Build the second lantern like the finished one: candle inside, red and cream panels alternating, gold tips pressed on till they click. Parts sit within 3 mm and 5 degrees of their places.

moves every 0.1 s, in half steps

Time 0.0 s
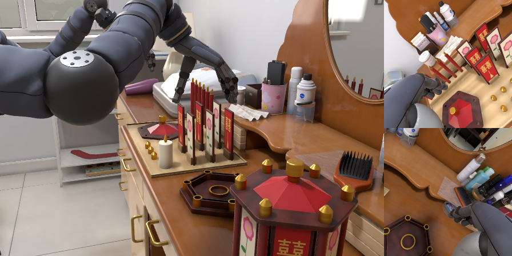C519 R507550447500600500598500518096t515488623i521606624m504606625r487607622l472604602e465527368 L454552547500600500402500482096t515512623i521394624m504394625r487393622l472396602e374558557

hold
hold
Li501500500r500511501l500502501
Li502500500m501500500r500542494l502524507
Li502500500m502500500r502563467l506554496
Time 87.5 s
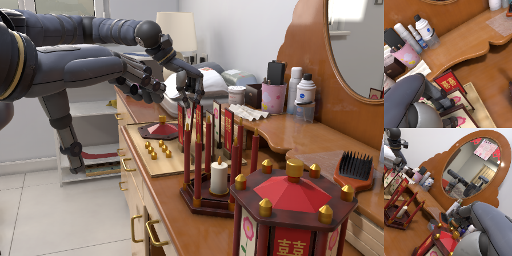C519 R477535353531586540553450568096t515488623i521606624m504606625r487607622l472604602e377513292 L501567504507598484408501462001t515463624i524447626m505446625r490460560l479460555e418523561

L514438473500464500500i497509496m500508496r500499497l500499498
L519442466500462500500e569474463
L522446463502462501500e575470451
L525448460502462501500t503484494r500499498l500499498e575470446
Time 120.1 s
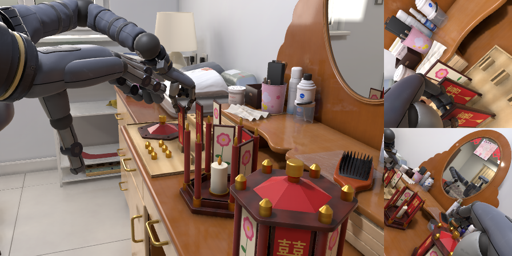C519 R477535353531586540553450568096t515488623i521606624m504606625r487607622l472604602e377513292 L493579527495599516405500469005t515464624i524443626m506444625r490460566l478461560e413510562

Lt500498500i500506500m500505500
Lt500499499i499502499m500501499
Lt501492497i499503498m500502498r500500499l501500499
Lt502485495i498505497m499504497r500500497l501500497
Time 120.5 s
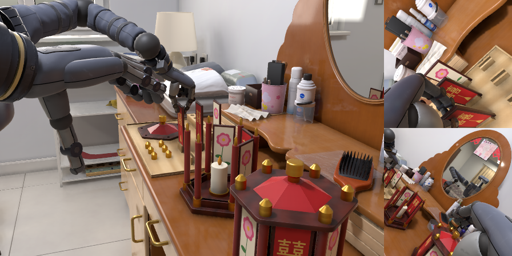C519 R477535353531586540553450568096t515488623i521606624m504606625r487607622l472604602e377513292 L493579527495599516405500469003t515464624i524446625m506446625r490460566l479461559e413510562

Lt502483494i498507497m499506497
L500498500t501485495m499507497r500500497l501500497
L500488500r500500497
L500468500l500500498
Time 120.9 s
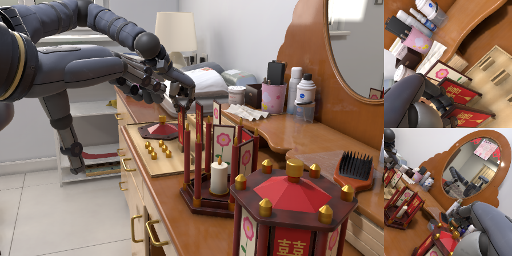C519 R477535353531586540553450568096t515488623i521606624m504606625r487607622l472604602e377513292 L493578527495599516405500469001t515462624i523446625m506446625r490460562l479461556e412510562

L499452497500502500500t502486495r500500497l500500498
L500440487500508500500e491480501
L503434474500518500500r500499497l500499498e497476497
L509434452501528498500e507474492
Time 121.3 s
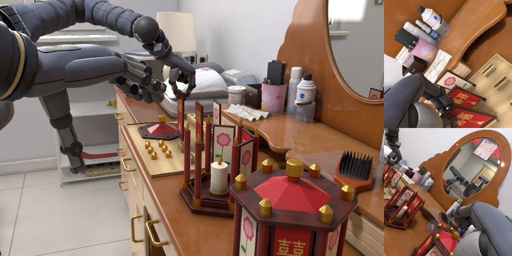C519 R477535353531586540553450568096t515488623i521606624m504606625r487607622l472604602e377513292 L493568525496599516404500473001t515462624i523446625m506446625r491460559l479460554e411506563

L512440436501534498500
L514444426500536500500r499499499l500499498
L515448424498536499500
L515452424499534497500
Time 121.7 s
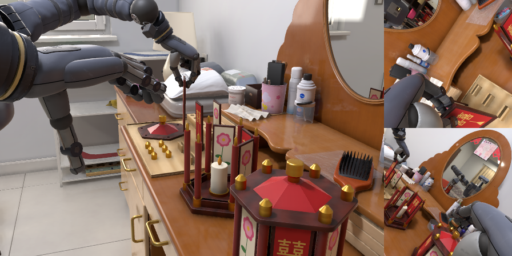C519 R477535353531586540553450568096t515488623i521606624m504606625r487607622l472604602e377513292 L496554509501599517400501501001t515462624i523446625m506446625r490459557l478459551e415501560

L515452424499534497500t501486495r500499499e530468477
L515450423499536497500
L515450423501536498500
L515452424500536500500
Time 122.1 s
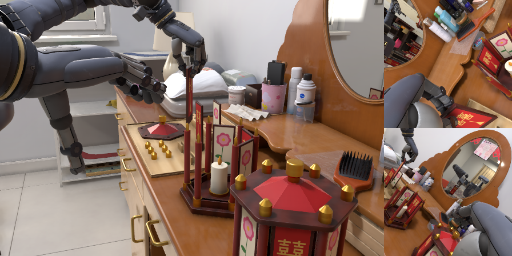C519 R477535353531586540553450568096t515488623i521606624m504606625r487607622l472604602e377513292 L500544492507598516404503527001t515462624i523446625m506446625r490458556l478459551e422494554

L515452424498536499500
L515452424499536497500e531472469
L513452424499536497500
L513454424499534497500
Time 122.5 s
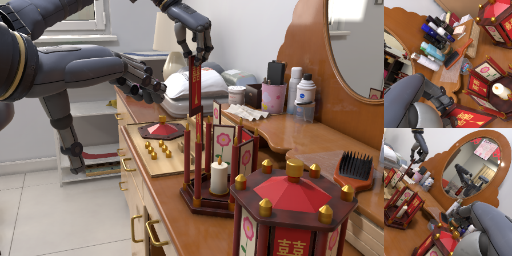C519 R477535353531586540553450568096t515488623i521606624m504606625r487607622l472604602e377513292 L503533476512598513414504552001t515462624i523446625m506446625r490458556l478459551e429489547

L512468432499528497500
L509496457498518499500
L506512479
L502510494500502500500
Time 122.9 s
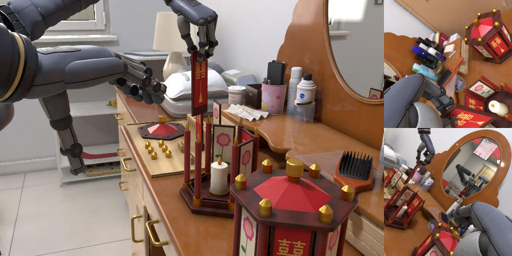C519 R477535353531586540553450568096t515488623i521606624m504606625r487607622l472604602e377513292 L505531465514598511423504563001t515462624i523446625m506446625r490458556l478459551e435488542

hold
hold
hold
L500516500501506503500
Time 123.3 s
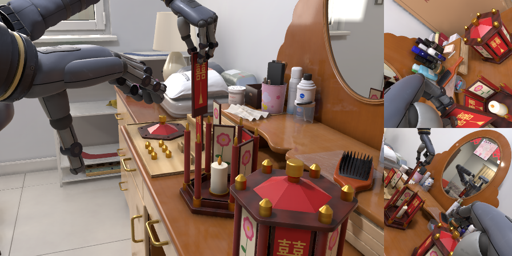C519 R477535353531586540553450568096t515488623i521606624m504606625r487607622l472604602e377513292 L505531465515598511423504564001t515462624i523446625m506446625r490458556l478459551e435488542

L499536497503512503500
L501560498501508503500e508518503
L500578500e506522506
L500588500e511530506
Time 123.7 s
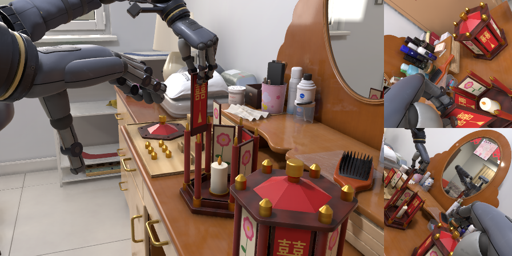C519 R477535353531586540553450568096t515488623i521606624m504606625r487607622l472604602e377513292 L505543465513598511426502568001t515462624i523446625m506446625r490458556l478459551e437492543

L498592499e514536503
L500592500e515538501
L499588502e512538502
L500572500e513534498
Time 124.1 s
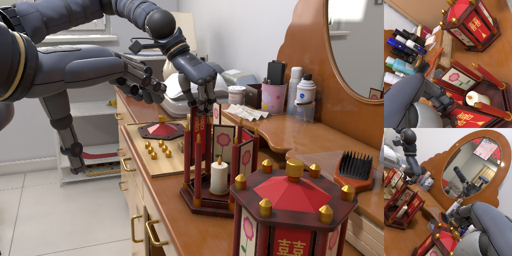C519 R477535353531586540553450568096t515488623i521606624m504606625r487607622l472604602e377513292 L505564465513598511426502568001t515462624i523446625m506446625r490458556l478459551e440500543

L498552499e509524499
L498528499
hold
hold
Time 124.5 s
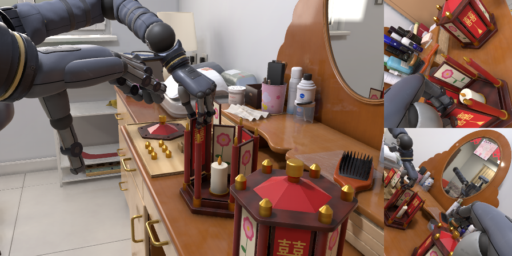C519 R477535353531586540553450568096t515488623i521606624m504606625r487607622l472604602e377513292 L505570465513598511426502568001t515462624i523446625m506446625r490458556l478459551e441503543

hold
hold
L499508502
L499516502
L499520502
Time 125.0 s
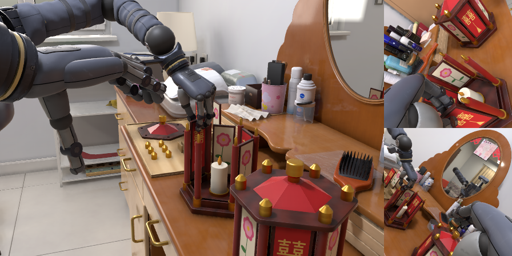C519 R477535353531586540553450568096t515488623i521606624m504606625r487607622l472604602e377513292 L505572465513598511426502567001t515462624i523446625m506446625r490458556l478459551e441504543

L500514500
L500508500
hold
L500500500
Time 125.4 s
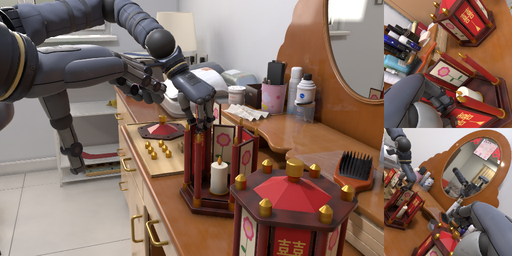C519 R477535353531586540553450568096t515488623i521606624m504606625r487607622l472604602e377513292 L505573465513598511426502568001t515462624i523446625m506446625r490458556l478459551e441505543

hold
hold
hold
hold
hold
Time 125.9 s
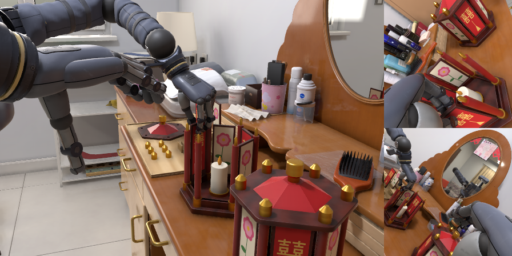C519 R477535353531586540553450568096t515488623i521606624m504606625r487607622l472604602e377513292 L505573465513598511426502568001t515462624i523446625m506446625r490458556l478459551e441505543

L500502500500502500500
L500506500
L500510500
L501512498
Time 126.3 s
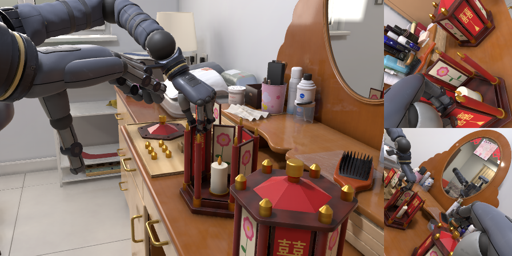C519 R477535353531586540553450568096t515488623i521606624m504606625r487607622l472604602e377513292 L505575465513598511427502568001t515462624i523446625m506446625r490458556l478459551e442506543

L501512498
L500510500
Lt500486495m500507496r500499499
hold
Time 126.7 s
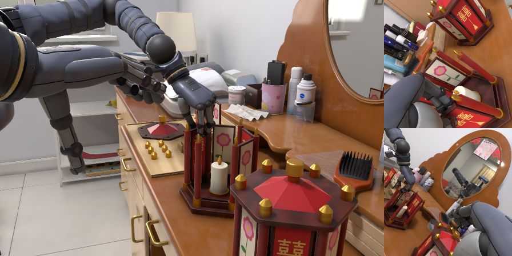C519 R477535353531586540553450568096t515488623i521606624m504606625r487607622l472604602e377513292 L505577465513598511427502568001t515462624i523446625m506446625r490458556l478459551e442507543

L498500499
hold
L500500500t500489496i499506498m500506497
Lt500496499i500502499m500502499
L500498500t500501500i500499500m500499500
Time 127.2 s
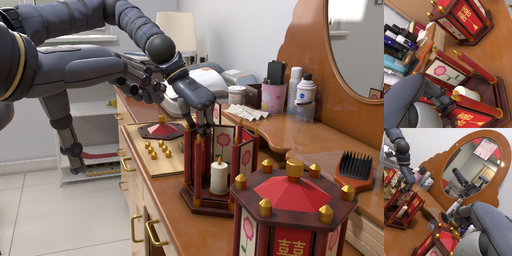C519 R477535353531586540553450568096t515488623i521606624m504606625r487607622l472604602e377513292 L505577465513598511427502568002t514462624i524445625m507445625r490457556l478459551e442507543

L500496500t500502500i500498500m500498500
L500492500t500503500i500497500m500497500
L500474500t500504500i500496500m500496500
L499454502t500508500i500491500m500491500r500501502l501502502
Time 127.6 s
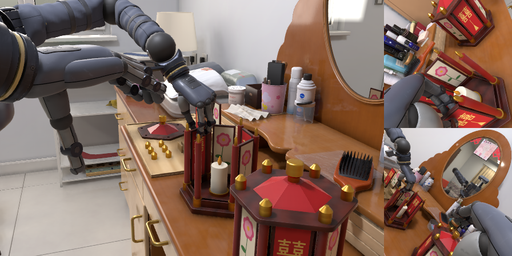C519 R477535353531586540553450568096t515488623i521606624m504606625r487607622l472604602e377513292 L505575465513598511427502568007t514465624i524443625m506443625r490457556l478459551e442506543

L501438504502498501500i500492500m500492500r500502506l500502505e489464502
L500434511502494501500t501505500r500501505e486462503
L500448534503482499500r500501503e476470513
L500470564504468499500r500502504l500499503
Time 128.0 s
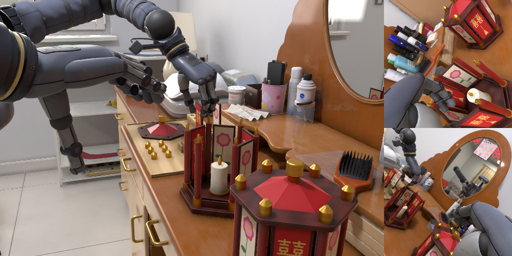C519 R477535353531586540553450568096t515488623i521606624m504606625r487607622l472604602e377513292 L505562468513598513423502563023t515472624i524434625m506434625r490459561l478461555e438499544

L502488582506462500500
L505500585506462500500l501500502
L503506584506462500500r500500502
L504506582509462499500l500500501e476500519
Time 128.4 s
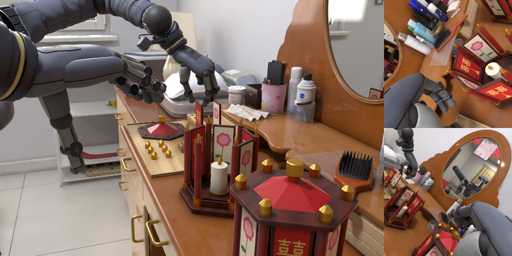C519 R477535353531586540553450568096t515488623i521606624m504606625r487607622l472604602e377513292 L506561486508598520408500539024t515473624i524434625m506434625r490461565l479460558e432499550

L504508582509464499500r500499501l500500501e477498515
L504508582506464500500
L503508584506462500500
L505508585509462499500l500501501
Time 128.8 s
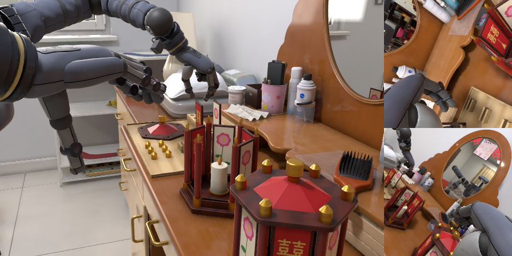C519 R477535353531586540553450568096t515488623i521606624m504606625r487607622l472604602e377513292 L506562504502596526401499513024t515473624i524434625m506434625r490460566l478460559e427500553

L503510584509462499500
L504510582506462500500e488502509
L505516580506462500500e494502504
L504524578506464500500e499506502
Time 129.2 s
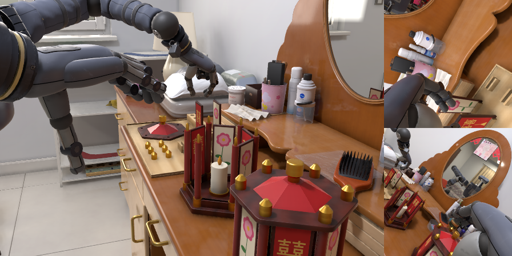C519 R477535353531586540553450568096t515488623i521606624m504606625r487607622l472604602e377513292 L507565522494595531401499484024t515473624i524434625m506434625r490460566l478461560e425502555

L502532558506472500500
L502534535504482499500
L502524513503490499500
hold
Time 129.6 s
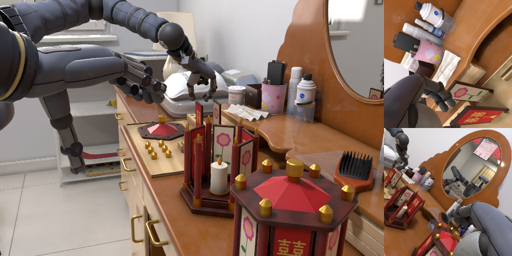C519 R477535353531586540553450568096t515488623i521606624m504606625r487607622l472604602e377513292 L507571531489594532405500469024t515473624i524434625m506434625r490460566l478461560e426504555

hold
L500498500
L500502500t500497500i500503500m500503500
L500516500t500496500i500505500m500505500
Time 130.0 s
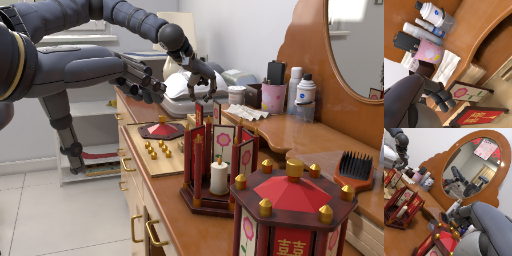C519 R477535353531586540553450568096t515488623i521606624m504606625r487607622l472604602e377513292 L507571531489594532405500469023t515472624i524435625m506435625r490460566l478461560e426504555

L498532499t500496500i500504500m500504500
L500538500t500498500i500501500m500501500
L500536500t500494499i500503499m500503499r500500499l501499498
L500522500t499500500i500501500m500501500r500500501l501500500
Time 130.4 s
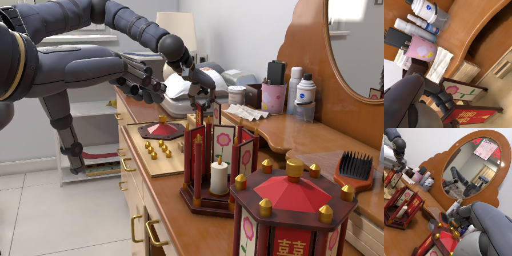C519 R477535353531586540553450568096t515488623i521606624m504606625r487607622l472604602e377513292 L507579531489594532405500469012t515466624i524440625m506439625r490460565l479461559e427507555

Lt500495499i499503499m500503499r500500499l500500499
Lt500502501i500499501m500499501r500500501l500500501
hold
Lt500500501i501501501m500502501
Lt500495500i500506500m500505500
Lt500494500i500507500m500506500
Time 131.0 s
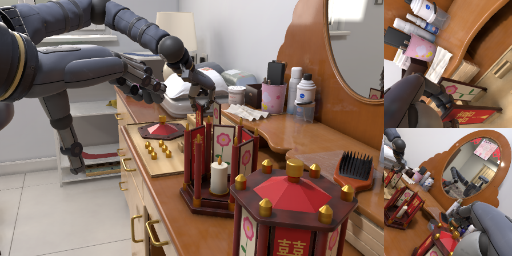C519 R477535353531586540553450568096t515488623i521606624m504606625r487607622l472604602e377513292 L507579531489594532405500469011t515467625i524440626m506441626r490460566l479461560e427507555

Lt500494500i500507500m500506500
Lt500499500m500506500
Lt500494498i499504498m500502498r500500499l500500499
Lt501487495i498506497m499504497r500500497l500500497
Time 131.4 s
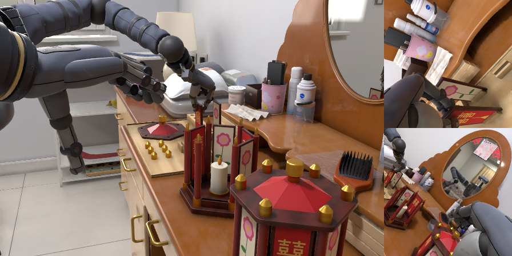C519 R477535353531586540553450568096t515488623i521606624m504606625r487607622l472604602e377513292 L507579531490594532405500469003t515464625i524446626m507447626r490460566l479461560e427507555

Lt502481493i498507497m499505496l501500497
Lt502483494i498508497r500500497
L500498500i498509496m499508496r500500497l501499498
L500494500r500500497l500500498
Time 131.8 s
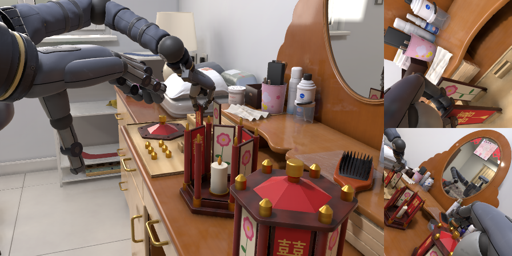C519 R477535353531586540553450568096t515488623i521606624m504606625r487607622l472604602e377513292 L507579531489594532405500469001t515462624i524446626m506446625r490460563l479461557e427507555

L500476500r500500497l500500498
L498456499i498509497r500500497l500500498e491478501
L499440497500506500500
L498432493502516501500m500507497r500499498l500499498
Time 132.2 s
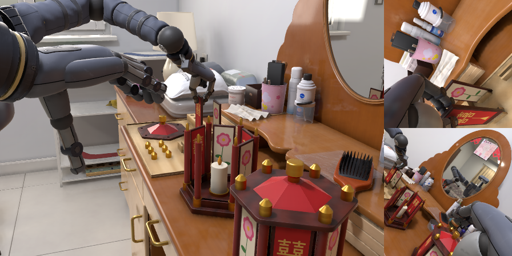C519 R477535353531586540553450568096t515488623i521606624m504606625r487607622l472604602e377513292 L507571531490594532404500470001t515462624i524446626m505446625r491460559l479460554e425504555

L499430485500526500500
L500432477500534500500
L502438467498538499500r499499499l500499499
L501442458498538499500e484482503
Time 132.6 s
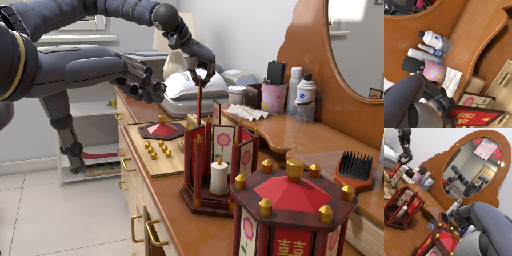C519 R477535353531586540553450568096t515488623i521606624m504606625r487607622l472604602e377513292 L507557526498594534400500493001t515462624i524446626m506446626r490459558l479459552e420501557

L501448449500538500500e492480499
L503452446501538498500r500499499e497482497
L503458444498536499500
L502460441498536499500
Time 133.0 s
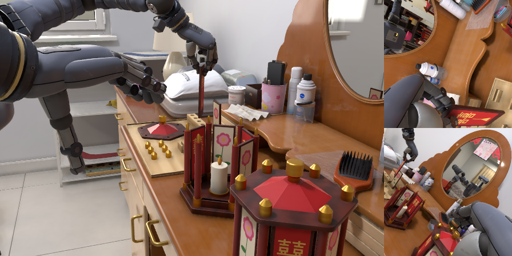C519 R477535353531586540553450568096t515488623i521606624m504606625r487607622l472604602e377512292 L508546515508594533402501521001t515462624i524446626m506446626r490458557l478458552e419497557

L503466439498538499500
L504468437498538499500
L504470436498538499500
L504472436500538500500e516484485
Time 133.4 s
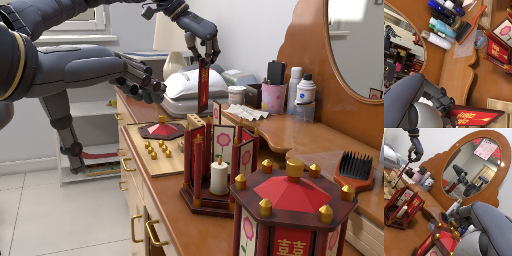C519 R477535353531586540553450568096t515488623i521606624m504606625r487607622l472604602e377512292 L509539501517594528412502548001t515462624i524446626m506446626r490458556l478458552e422495555

L502476435500538500500e519484483
L503476433498538499500e521490484
L503478433498538499500e523494483
L504480436499536497500e526494480
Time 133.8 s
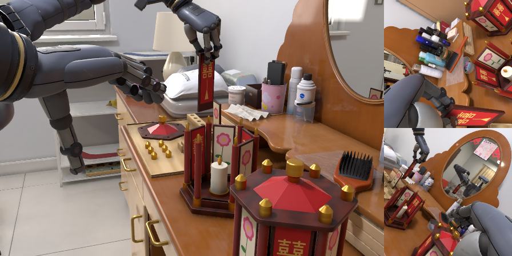C519 R477535353531586540553450568096t515488623i521606624m504606625r487607622l472604602e377513292 L510534486525594522429502571001t515462624i524446626m506446626r490458556l478458552e427492551

L505480434498536499500e529496479
L505480434498538499500e532498476
L505480434498538499500e533500474
L505480434498538499500e536500471
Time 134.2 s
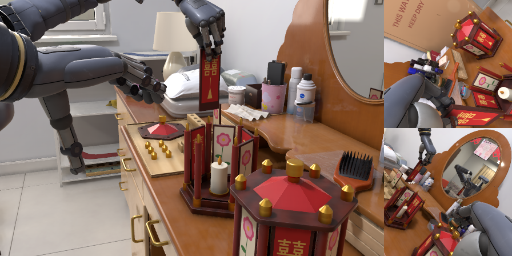C519 R477535353531586540553450568096t515488623i521606624m504606625r487607622l472604602e377513292 L512530472531594514451503587001t515462624i524446626m506446626r490458556l478458552e433491545

L505480434500538500500
L505478434501538498500
L505480434499538497500
L505482434498538499500
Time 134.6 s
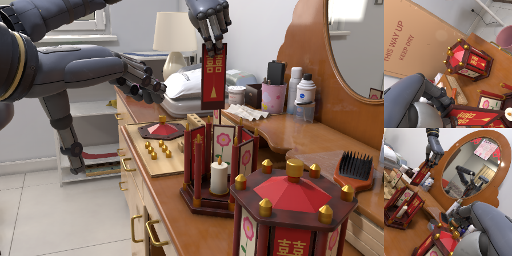C519 R477535353531586540553450568096t515488623i521606624m504606625r487607622l472604602e377513292 L513525457534594504478503597001t515462624i524446626m506446626r490458556l478458552e442492538

L505488434498538499500
L505494434498538499500e539508450
L504510436500536500500
L504524442501534498500
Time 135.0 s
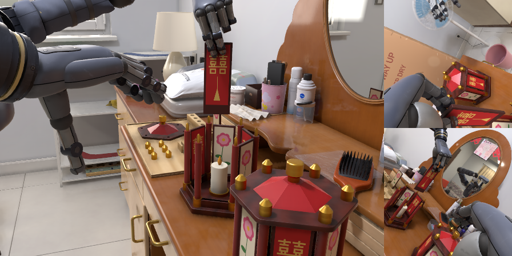C519 R477535353531586540553450568096t515488623i521606624m504606625r487607622l472604602e377513292 L514524442534594494506504600001t515462624i524446626m506446626r490458556l478458552e451495527

L504536461498524499500
L502538484498512499500
L501526498
hold
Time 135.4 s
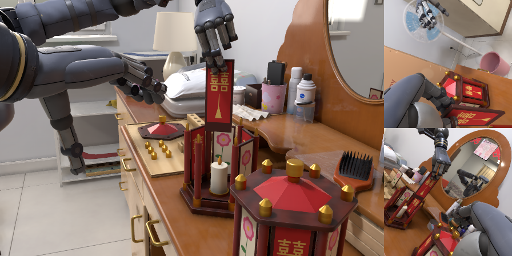C519 R477535353531586540553450568096t515488623i521606624m504606625r487607622l472604602e377513292 L514531437533594490518505598001t515462624i524446626m506446626r490458556l478458552e455500523

hold
hold
L498512499502502501500
L500526500504502501500i497510496m500508496r500499499l500500499
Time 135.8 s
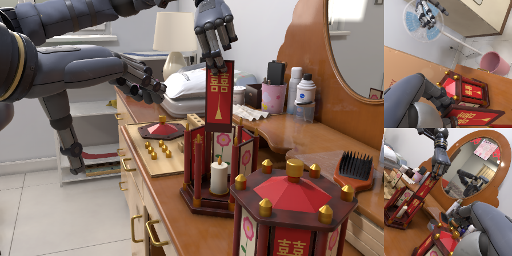C519 R477535353531586540553450568096t515488623i521606624m504606625r487607622l472604602e377513292 L514532437533594490518504598001t515462624i524446626m506446626r490458556l478458552e455501524

L500544500e501510503
L500558500
L500570500
L500576500
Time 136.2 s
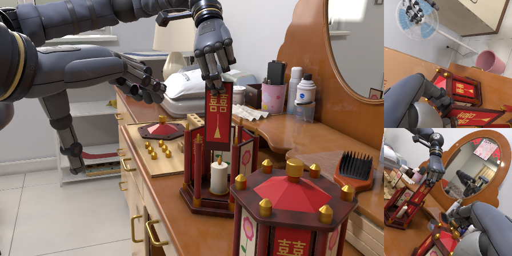C519 R477535353531586540553450568096t515488623i521606624m504606625r487607622l472604602e377513292 L514544437533594491518503598001t515462624i523446626m507446625r490457556l478458551e456505524

L500576500
L499576502e503530503
L497576501
L500570500
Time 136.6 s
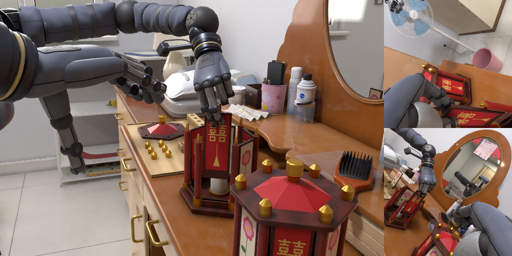C519 R477535353531586540553450568096t515488623i521606624m504606625r487607622l472604602e377513292 L514560437533594491518503598001t515462624i523446626m507446625r490457556l478458551e456513525

L500558500
L500540500
L500520500
hold
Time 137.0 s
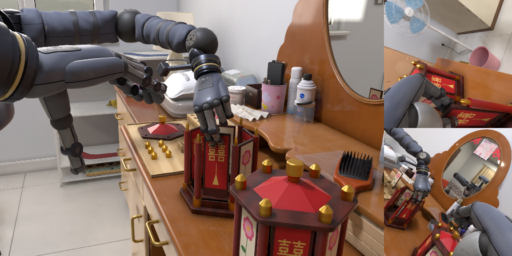C519 R477535353531586540553450568096t515488623i521606624m504606625r487607622l472604602e377513292 L514570437533594491518503598001t515462624i523446626m507446625r490457556l478458551e456518525

hold
hold
hold
L499502502
L497504501
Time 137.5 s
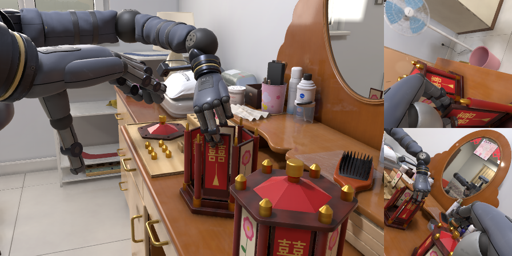C519 R477535353531586540553450568096t515488623i521606624m504606625r487607622l472604602e377513292 L514570437533594491518503598001t515462624i523446626m507446625r490457556l478458551e456518525

L497508501
L499512502
L499514502
L500514500
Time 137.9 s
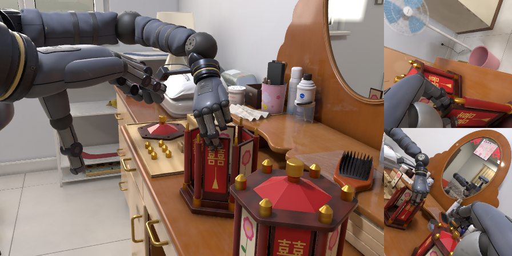C519 R477535353531586540553450568096t515488623i521606624m504606625r487607622l472604602e377513292 L514573437533594491518503598001t515462624i523446626m507446625r490457556l478458551e456519526

hold
hold
hold
L500502500
L500506500
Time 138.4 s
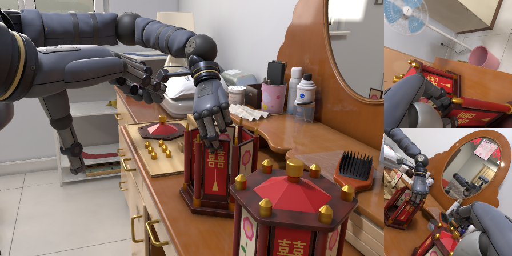C519 R477535353531586540553450568096t515488623i521606624m504606625r487607622l472604602e377513292 L514574437533594491518503598001t515462624i523446626m507446625r490457556l478458551e456520526

L500510500e500500500
L500512500e504498495
L500512500
L500510500502500501500
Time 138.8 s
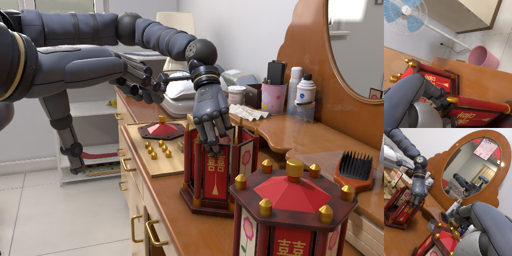C519 R477535353531586540553450568096t515488623i521606624m504606625r487607622l472604602e377513292 L514576437533594491518503598001t515462624i523446626m507446625r490457556l478458551e457520525

L500508500
hold
hold
Lt503485495i498508497m499507497
L500498500t501493498i499504499m500503499
